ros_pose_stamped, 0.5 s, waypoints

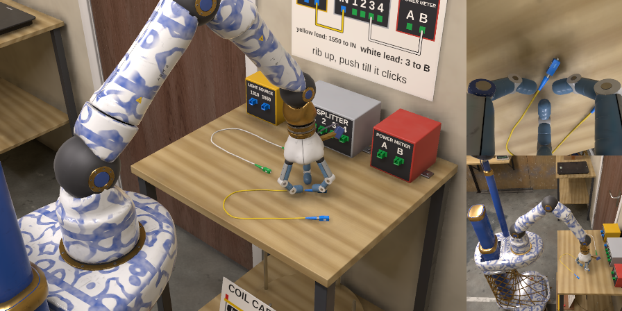R 502 -186 12, 5 -9 -99, -86 -50 0, 24, tips 0 -20 133, 17 10 132, -17 10 132. Base. Camera -520 -758 868, 67 51 -55, 58 -81 -4
pose: {position: {x: 0.5018, y: -0.1855, z: 0.0120}, orientation: {x: 0.866, y: -0.498, z: 0.045, w: 0.024}}
gripper: {position: 0.0237}
thumb: {thumb_x: 0.0000, thumb_y: -0.0195, thumb_z: 0.1327}
index: {index_x: 0.0172, index_y: 0.0102, index_z: 0.1323}
middle: {middle_x: -0.0172, middle_y: 0.0102, middle_z: 0.1323}
base: {forward: 0.0000, left: 0.0000, turn_left: 0.000}

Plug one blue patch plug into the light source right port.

pose: {position: {x: 0.5011, y: -0.1852, z: -0.0012}, orientation: {x: 0.866, y: -0.497, z: 0.046, w: 0.024}}
thumb: {thumb_x: 0.0000, thumb_y: -0.0195, thumb_z: 0.1328}
index: {index_x: 0.0173, index_y: 0.0103, index_z: 0.1325}
middle: {middle_x: -0.0174, middle_y: 0.0103, middle_z: 0.1325}
base: {forward: 0.0001, left: -0.0001, turn_left: 0.000}
